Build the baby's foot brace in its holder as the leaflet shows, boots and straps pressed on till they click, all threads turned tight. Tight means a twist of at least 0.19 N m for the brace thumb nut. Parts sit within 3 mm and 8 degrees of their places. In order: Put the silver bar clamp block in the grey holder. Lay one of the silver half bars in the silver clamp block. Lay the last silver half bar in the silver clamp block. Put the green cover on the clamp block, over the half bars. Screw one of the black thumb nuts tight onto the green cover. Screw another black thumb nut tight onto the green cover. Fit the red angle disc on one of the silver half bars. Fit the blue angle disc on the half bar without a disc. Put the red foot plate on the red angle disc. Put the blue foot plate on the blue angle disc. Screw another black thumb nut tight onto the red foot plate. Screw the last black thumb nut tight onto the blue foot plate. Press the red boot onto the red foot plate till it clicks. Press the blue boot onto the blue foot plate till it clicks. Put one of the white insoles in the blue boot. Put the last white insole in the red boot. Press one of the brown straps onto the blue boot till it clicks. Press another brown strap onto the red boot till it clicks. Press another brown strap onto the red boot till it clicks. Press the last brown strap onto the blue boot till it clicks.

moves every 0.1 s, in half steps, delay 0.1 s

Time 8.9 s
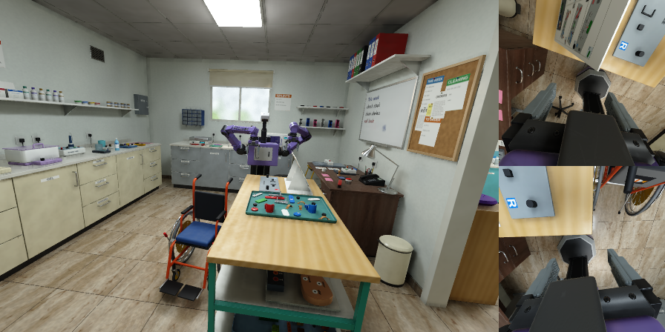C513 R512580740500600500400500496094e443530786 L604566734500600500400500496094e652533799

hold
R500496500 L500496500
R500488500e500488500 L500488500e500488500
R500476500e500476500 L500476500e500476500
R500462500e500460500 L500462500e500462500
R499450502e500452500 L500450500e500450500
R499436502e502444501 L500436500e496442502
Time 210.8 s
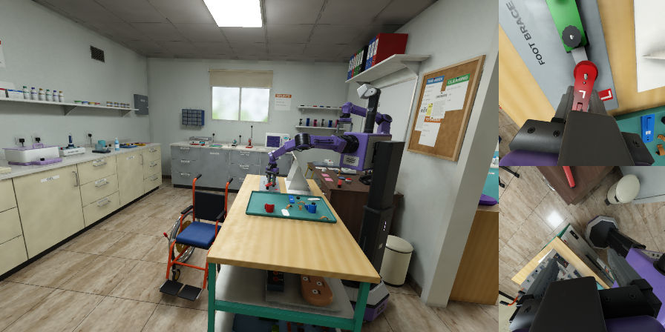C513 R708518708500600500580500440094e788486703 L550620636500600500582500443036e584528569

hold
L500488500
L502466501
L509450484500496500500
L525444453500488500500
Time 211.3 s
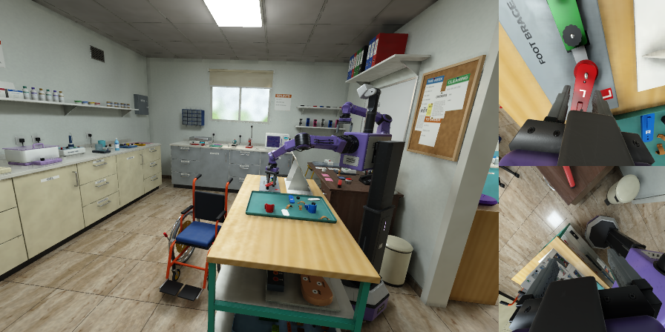C513 R708518709500600500580500440094e788486703 L549619636500600500582500443044e584528568

L543460416500480500500
L558484384500472500500
L569506364500468500500e590580356
L574520355500466500500e611578358
L575524351498464499500e626570371
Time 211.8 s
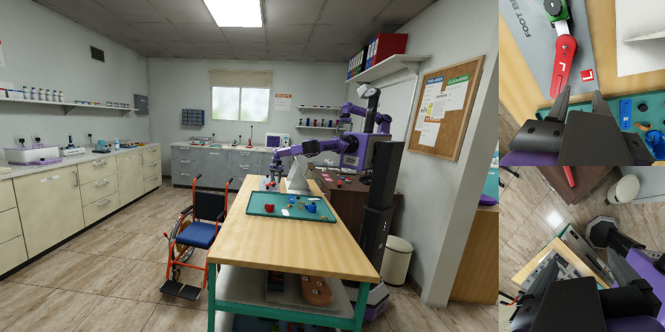C513 R708518708500600500580500440094e788486703 L559612618500600501590501456044e598539542

L575524351497464500500
L575524351497464500500
L576526354497466500500
L565524369498470499500e641518434
L553518395498476499500e614502453
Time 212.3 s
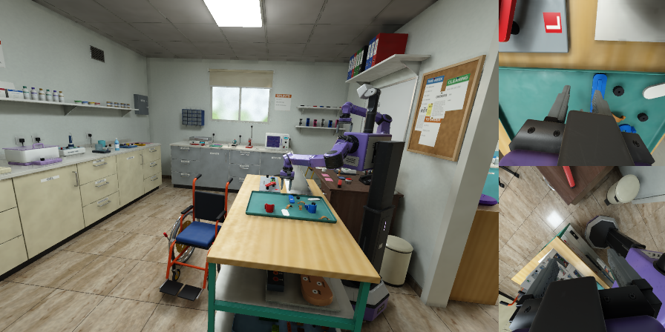C513 R708518708500600500580500440094e788486703 L572617592499600501597501476044e620547524

L536512428498482499500e574492472
L521506460
hold
hold
hold
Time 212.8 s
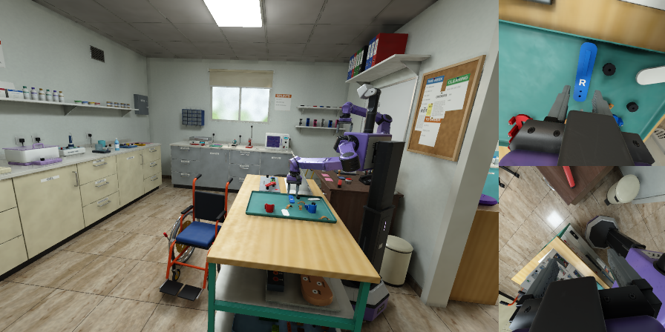C513 R708518708500600500580500440094e788486703 L579619578500600501599501488044e636547518

hold
L499524502e487494502
L499546502500498500500e475484505
L499560502e474490506
L499556502e479498506
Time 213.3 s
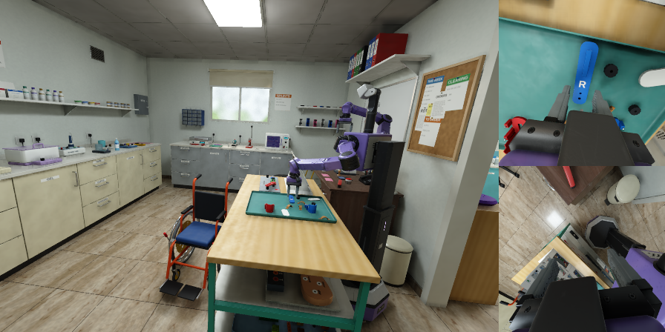C513 R708518708500600500580500440094e788486703 L579623578500600500599500489044e634546518

L500538500e490506505
L500520500
hold
hold
hold
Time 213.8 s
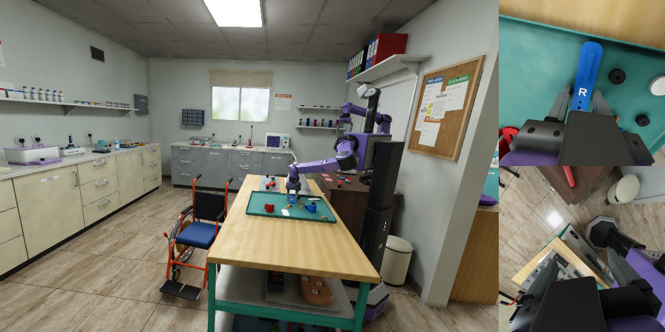C513 R708518708500600500580500440094e788486703 L579629578500600500599500489044e632546519

hold
L500500500500500500460
L500500500500500500460
L500500500500500500461
hold
L500488500
L500466500
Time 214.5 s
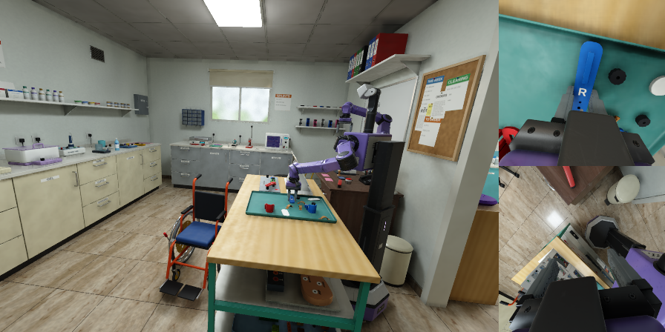C513 R708518708500600500580500440094e788486703 L579629578500600500599500489031e632546519

L490448518500498500500
L471436552500492500500
L450436592500488500500e402484540
L434444623498482499500e370482562
L427452640500480500500e361484581
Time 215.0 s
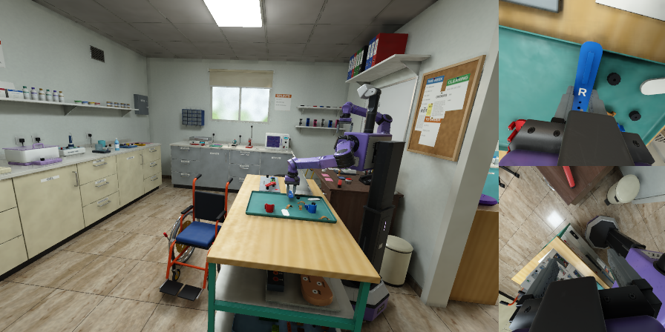C513 R708518708500600500580500440094e788486703 L574619586500600500600500493031e621543523

L426458647500480500500e361470597
L431460651502480501500e369462612
L438462655502478501500
L444470660502478501500
L451482664502476501500
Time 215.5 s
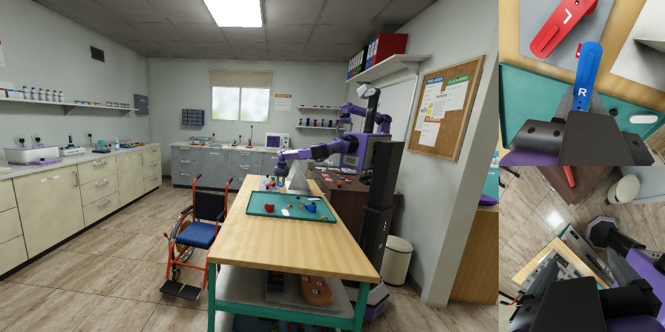C513 R708518708500600500580500440094e788486703 L560611615500600499600500507031e595535545

L460492666502478501500
L469496668502476501500
L479498669503478500500
L487498671503478500500
L497498672503478503500
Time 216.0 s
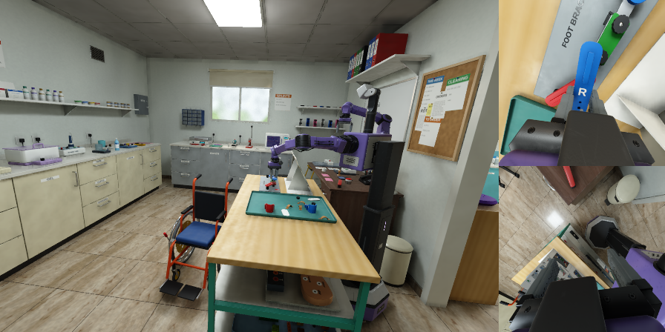C513 R708518708500600500580500440094e788486703 L553610644501600499598500521031e583528571

L504500673502478501500e506498668
L510502669503478503500e518514663
L515504666502478501500
L517510646502480501500
L514514615502486501500
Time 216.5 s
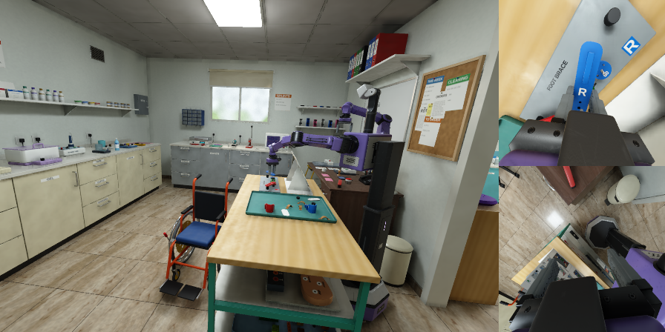C513 R708518709500600500580500440094e788487703 L554610678500600499593500536031e584527605

L510516574502490501500
L504512538
hold
hold
hold
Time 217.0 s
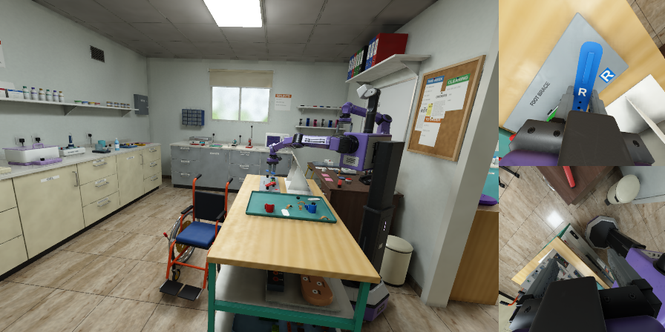C513 R708518709500600500580500440094e788487703 L556612694500600500591500542031e591532621

hold
L498504499
L498510499
L497522497
L498532499
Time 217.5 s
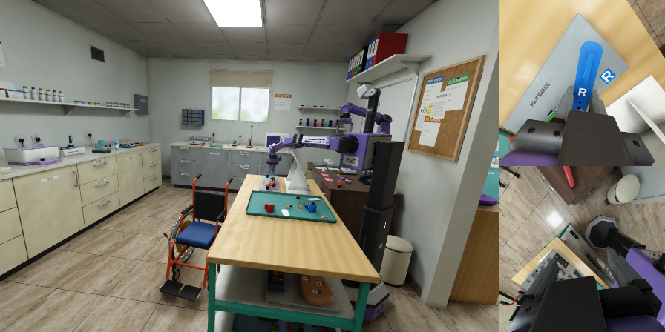C513 R708518709500600500580500440094e788487703 L556613693500600500591500542031e591532621

L500540500
L500540500
L500528500
L500516500502500501500
hold
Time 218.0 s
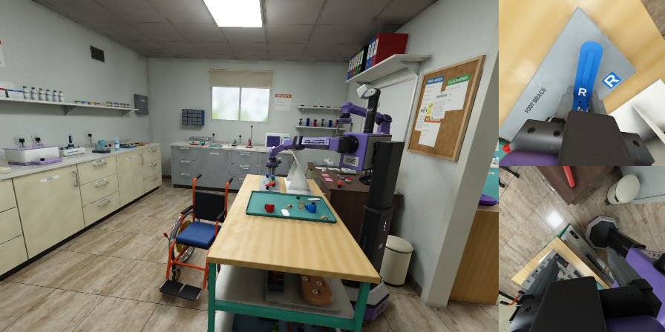C513 R708518709500600500580500440094e788487703 L556619693500600500591500542031e592536623

hold
hold
hold
L500502500500500500511
hold
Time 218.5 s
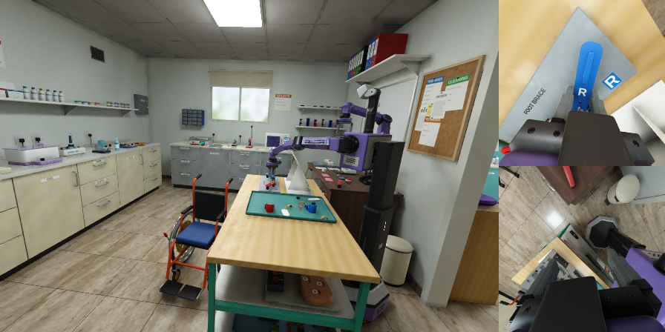C513 R708518708500600500580500440094e788487703 L556620693500600500591500542034e592536623

hold
hold
L500488500
L500468500
L498450499
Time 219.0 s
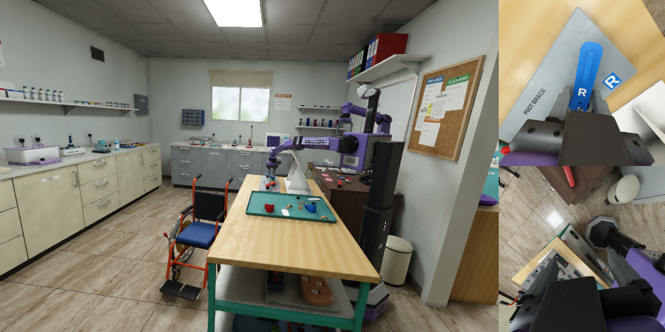C513 R708518709500600500580500440094e788487703 L556619693500600500591500542042e592536623

L500442497
L501450498
L501468498e494488489
L500484500
hold
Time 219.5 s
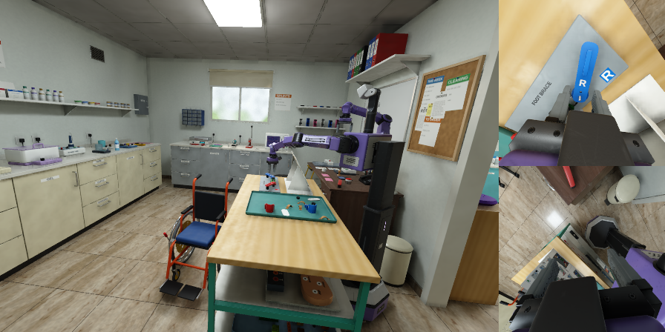C513 R708518708500600500580500440094e788487703 L556610693499600500591500542042e590530621

hold
hold
B500500501
B500500509
B500500526
L497500497 B500500545
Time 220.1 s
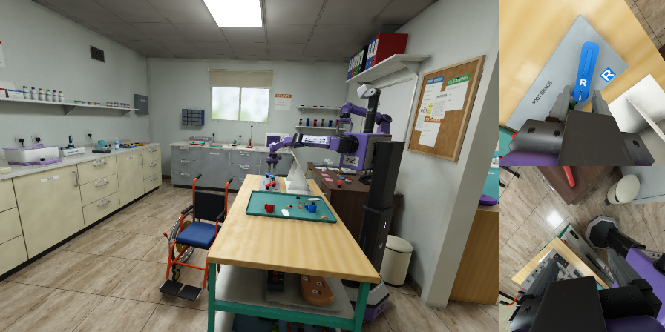C513 R707518709500600500581500442094e786487705 L554610691499600500590500544042e590531617

R494500498 B500500559
L495502493 B500500566
R495498496 B500500567
B500500561
B500500549
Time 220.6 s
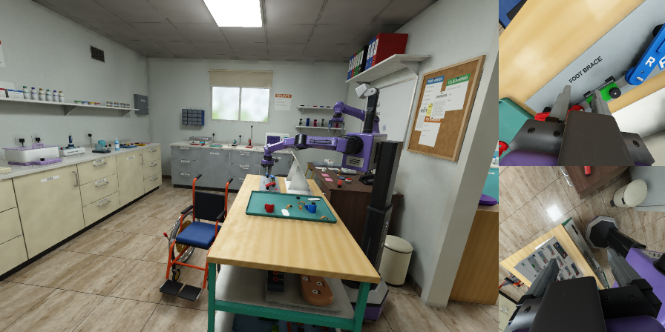C513 R686518705500600500591500458094e767486716 L540610658500600500580500560042e590531594

B500500532
R503500503 L502498504
R505502504 L502498507
hold
hold
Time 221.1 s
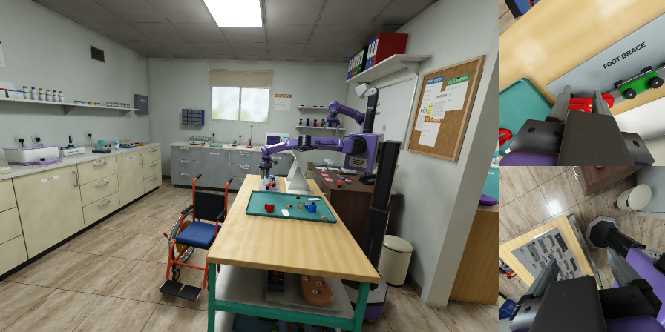C513 R677518701500600500595500468094e755486720 L536610640500600500573500568042e591531581

hold
hold
hold
hold
hold
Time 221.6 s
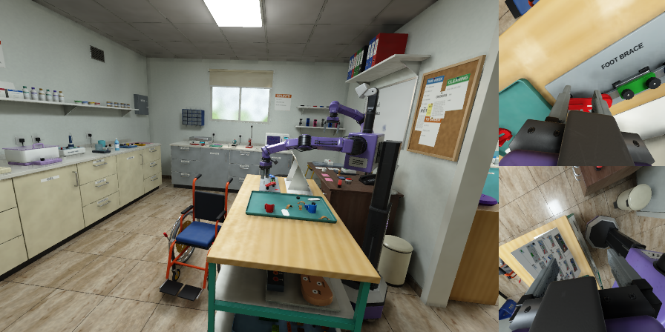C513 R677518701500600500595500467094e756487720 L536610641500600500573500568042e591531582

L507500482500500500495
L514502459
L527504423500502500500
L540508395
L554508375500504500500e507478351
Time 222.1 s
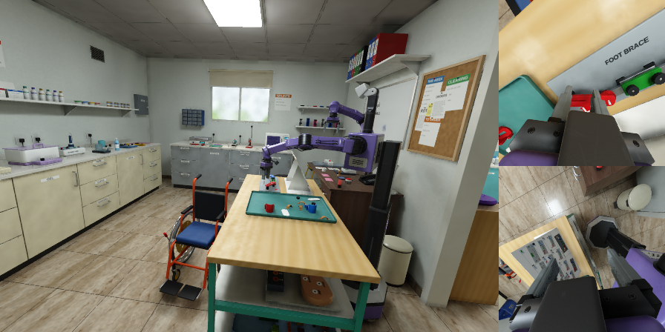C513 R677518702500600500595500467094e756487720 L538610636499600500574501568037e591529576

L567510367
L581512369498504499500
L593516377500504497500
L608520387500506497500
L619522399e561524368
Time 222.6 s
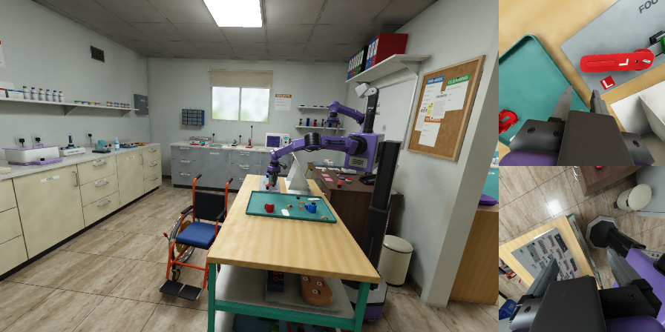C513 R677518701500600500595500467094e756486720 L551612611499600500575501566037e594525546

L630522414498504499500e567536376
L636522427498504499500
L639522440498504499500
L635522450498504499500
L612518462
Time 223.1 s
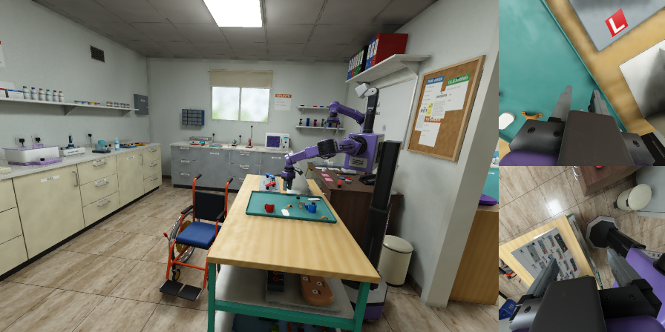C513 R677518701500600500595500467094e756487720 L578617593499600500577501563037e610533519

L586512474
L551506483
hold
hold
hold
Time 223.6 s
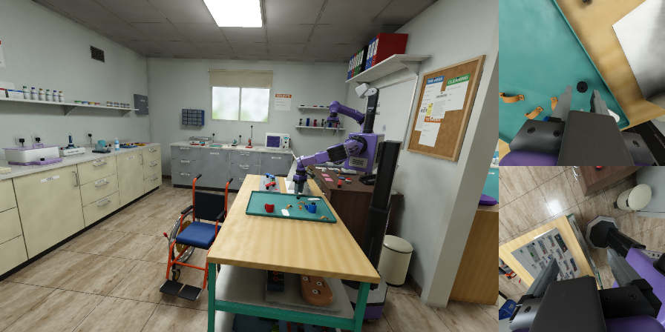C513 R677518701500600500595500467094e756487720 L592619589499600500578501563037e616536513

hold
hold
L500522500
L500542497
L500556497
L500552500
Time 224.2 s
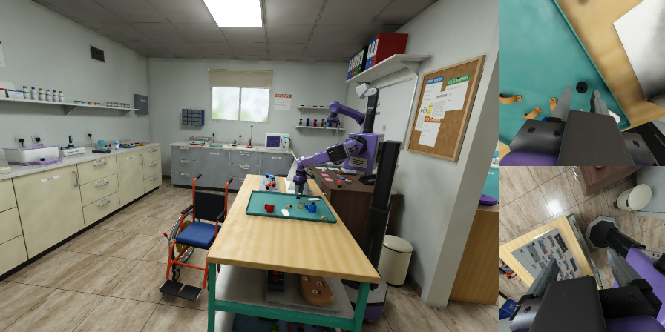C513 R677518701500600500595500467094e756487720 L592622589500600500578501563037e615535514

L500536500
hold
hold
hold
hold
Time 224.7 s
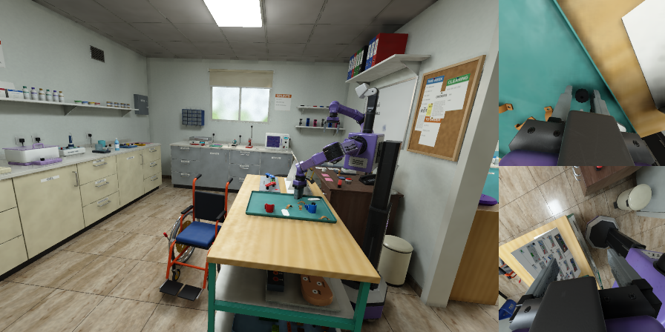C513 R677518701500600500595500467094e756487720 L592628588500600500578501563037e612535517

hold
L500500500501502498463
hold
hold
L500500500500500500500
L496492502500496500500
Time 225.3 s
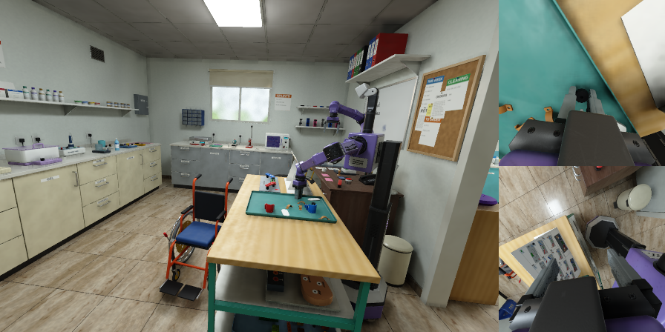C513 R677518701500600500595500467094e756487720 L592629588500600500579500562024e613535517

L489476501500492500500
L462458504500478500500
L427448508500458500500
L389450515500434500500
L367458523500418500500
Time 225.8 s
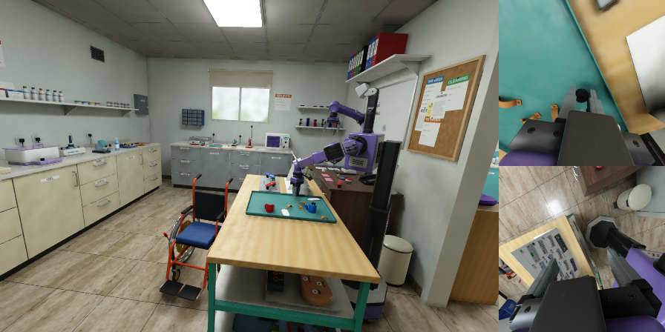C513 R677518701500600500595500467094e756487720 L585623589500600500569500572024e613535516

L355464534500404500500
L355468546500396500500
L367470562500388503500
L387470582500382503500e438466615
L414472603500380503500e445470622
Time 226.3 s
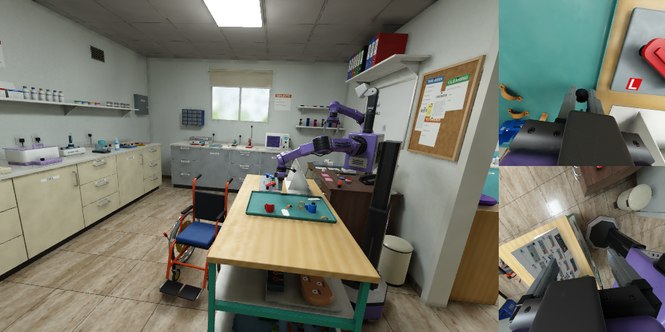C513 R677518701500600500595500467094e756487720 L558616597501600500508500600024e601528531

L443474625502380501500e454476627
L474476641502382501500e463474632
L500480650502388501500e474476631
L521486653502396501500e484478629
L532494649502404501500e494482627
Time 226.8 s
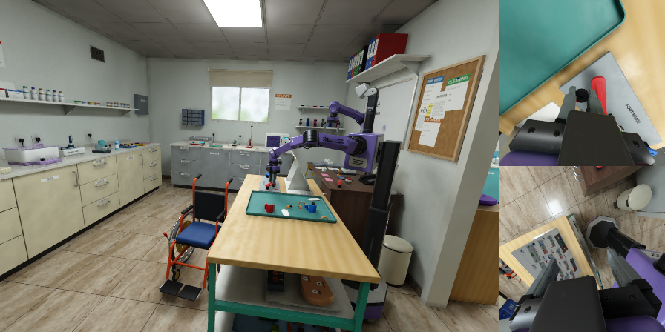C513 R677518701500600500595500467094e756486720 L549611622500600500434500575024e592522556

L537502629502418501500e498494612
L530512600500438500500
L522514566500460500500
hold
hold
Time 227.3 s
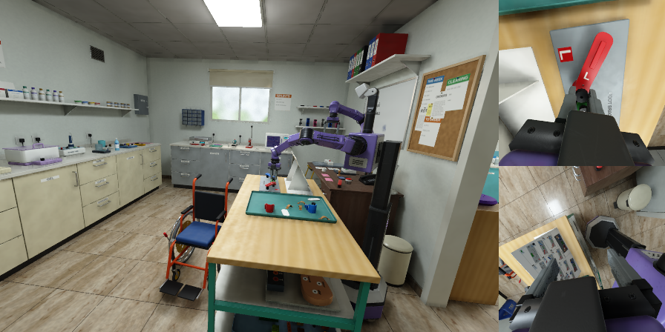C513 R677518702500600500595500467094e756487720 L555612644500600500407500536024e592521578

hold
hold
hold
L503504500
L503510500
L503522500500502500500
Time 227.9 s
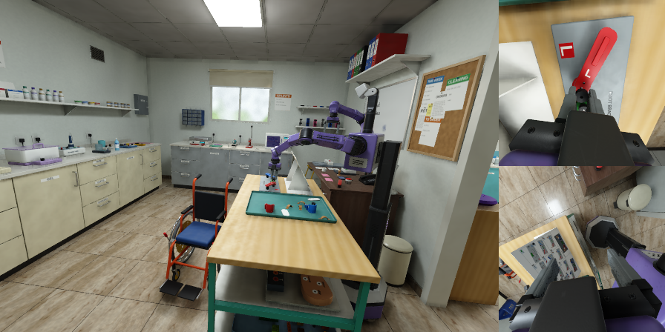C513 R677518701500600500595500467094e756487720 L555612645500600500406500535024e592521579

L502528501500506500500
L502524501502534501500
L502516501502568501500
L500506500500606500500e496524486
L500504500500630500500
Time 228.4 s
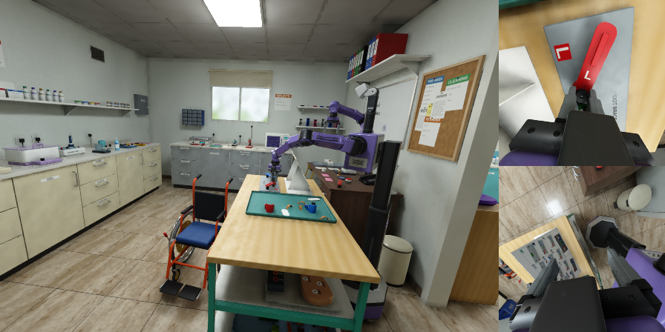C513 R677518701500600500595500467094e756487720 L555616645499600500412500548024e592523579

L500504500500646500500
L501504498500652500500e496526483
L501504498500656500500
L501504498500656500500e496530483
L501504498498656499500
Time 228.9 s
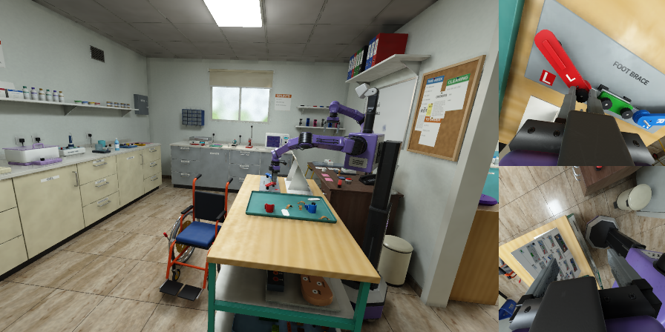C513 R677518701500600500595500467094e756487720 L555616645499600500498500600024e591528576

L501504498500656500500e496526489
L501504498500656500500
L501504498500658500500e500526487
L501504498500658500500
L500504497500658500500e499526492
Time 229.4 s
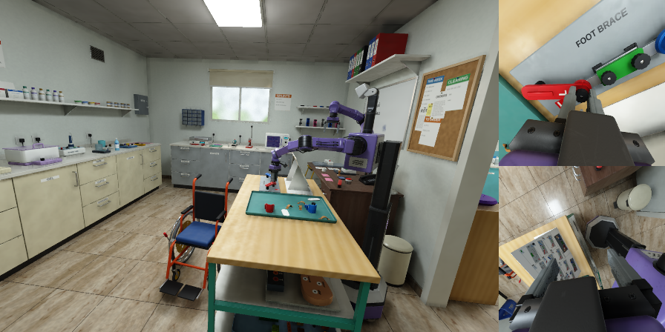C513 R677518701500600500595500467094e756487720 L555616645499600500580500560024e591532574

L500504497500656500500
L500504497499656502500e501524490
L500504497499656502500
L500504497499656502500
L500504497500656500500e502520491
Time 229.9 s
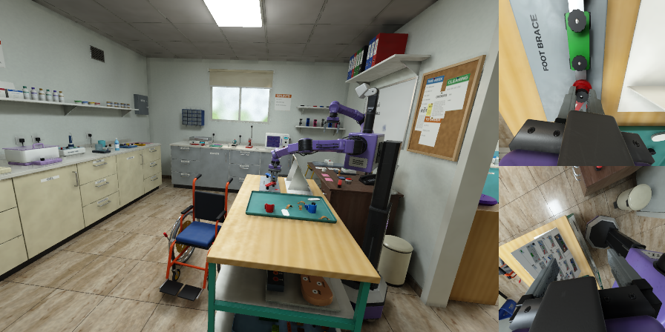C513 R677518702500600500595500467094e756487720 L556616645500600500591500459024e591536573

L497504497499656502500
L497504497499656502500e502522494
L497504497499656502500
L497504497500658500500e502520494
L497504497500658500500
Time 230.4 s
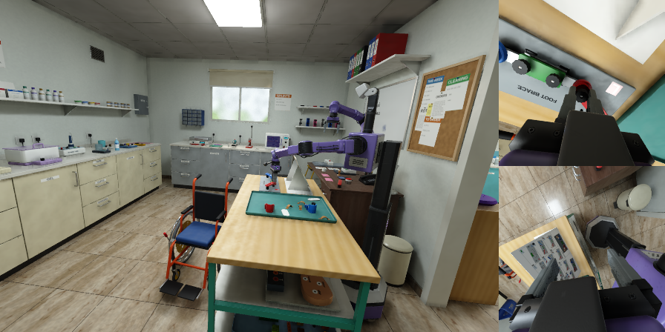C513 R677518701500600500595500467094e756487720 L556616645500600500499500400024e591540572

L498504499500656500500e504522493
L498504499502656501500
L498504499502656501500
L498504499502648501500e501516496
L498504499500610500500
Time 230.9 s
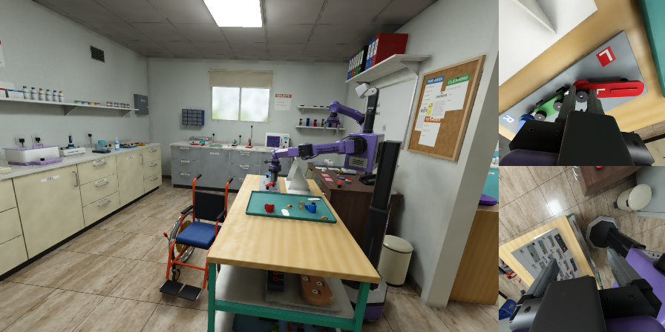C513 R677518701500600500595500467094e756487720 L555617645500600500418500443024e591542571

L498504499500564500500
hold
hold
hold
hold
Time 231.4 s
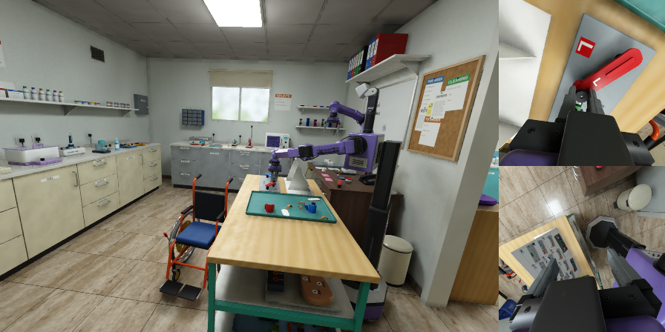C513 R677518701500600500595500467094e756487720 L555617645500600500401500488024e591544571

L498504499500466500510
L498504499500432500509
L499502502500392500500e500490500
L500498500500366500500
L500496500500352500500e499490502
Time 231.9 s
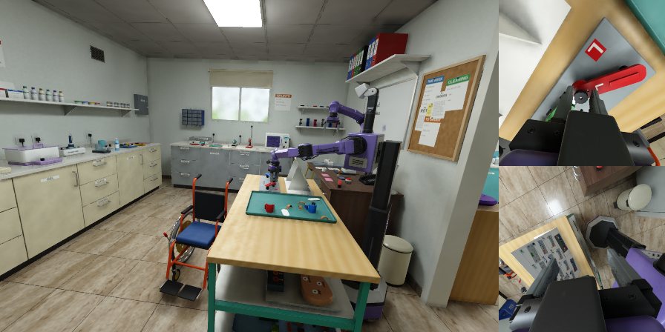C513 R677518701500600500595500467094e756487720 L555617645500600500412500453033e591543571

L500498500500346500500
L500500500500344500500
L500500500500342500500e498484506
L500498500500342500500
L500498500501342498500e499488502
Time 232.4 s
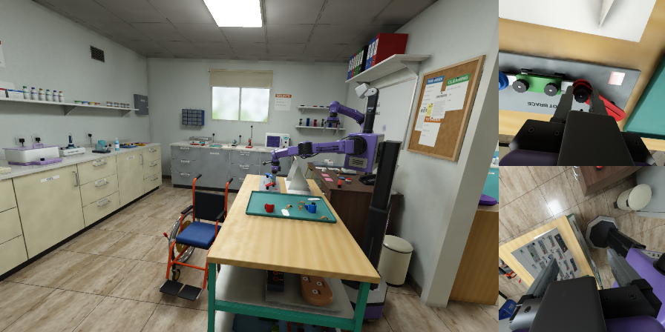C513 R677518701500600500595500467094e756487720 L555617645500600500507500400033e591539572

L500498500501344498500
L501500498500344500500
L500498500500344500500e499486504
L502500501500344500500
L500498500500342500500
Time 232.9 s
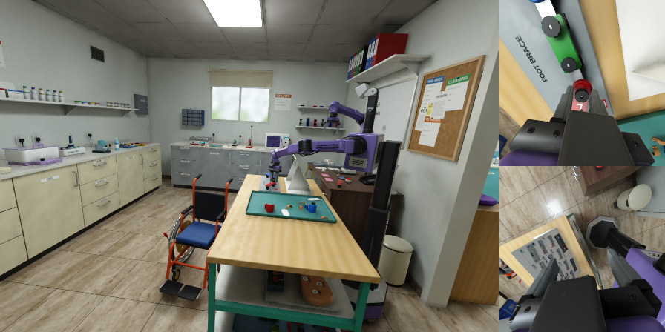C513 R677518701500600500595500467094e756487720 L555617645500600500591501458033e591536573

L500500500501342498500e499482507
L500498500501342498500
L501500498501344498500
L500498500500344500500e501480508
L501500498500344500500
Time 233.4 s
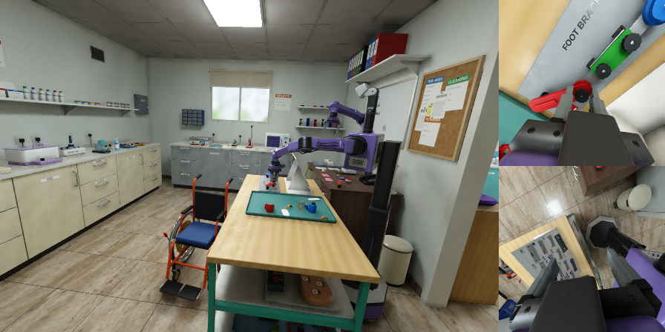C513 R677518701500600500595500467094e756487720 L555617645500600500586500551033e591533574

L500498500501342498500e500484506
L500498500501342498500
L500498500501342498500
L500500500501344498500e502478510
L500500500500344500500
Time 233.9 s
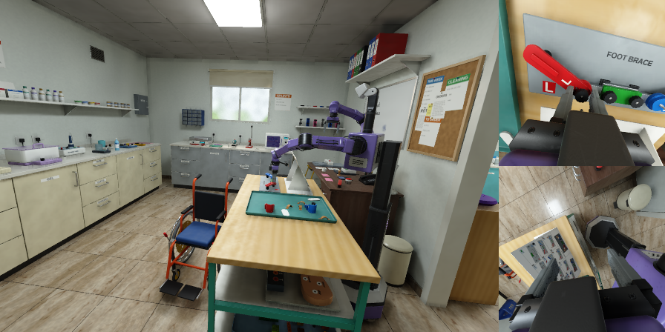C513 R677518701500600500595500467094e756487720 L555616645500600500496500600033e591528576

L500498500500344500500
L501498498500344500500e503474518
L500498500500350500500
L500500500501390498500
L500500500501436498500
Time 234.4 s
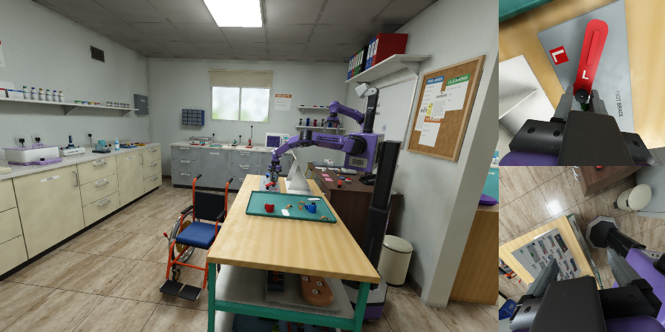C513 R677518701500600500595500467094e756486720 L555616645500600500412500547033e591523579

hold
L500500500500492500500
hold
hold
hold
L500500500500534500467e498510493
